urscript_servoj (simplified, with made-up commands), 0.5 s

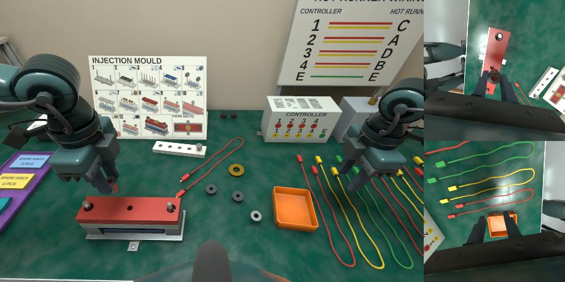R joints 108 69 -115 114 -87 81 -46, 399 -323 142, -1 0 -100, -100 1 1, 38. L joints 114 57 -109 128 -79 83 -23, 350 206 196, 0 0 -100, 100 -2 0, 27. Torso joints 373. Base. Head 0 43. Camera 112 0 527, 73 0 -68, 0 -100 0
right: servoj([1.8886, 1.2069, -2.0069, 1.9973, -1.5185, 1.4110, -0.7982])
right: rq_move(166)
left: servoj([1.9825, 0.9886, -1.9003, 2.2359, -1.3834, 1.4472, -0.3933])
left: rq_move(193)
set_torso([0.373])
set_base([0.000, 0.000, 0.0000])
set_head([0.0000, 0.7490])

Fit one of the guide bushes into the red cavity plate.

left: servoj([2.0176, 1.2478, -1.9538, 2.2313, -1.4375, 1.5261, -0.6383])
left: rq_move(255)
set_base([0.000, 0.000, -0.0002])
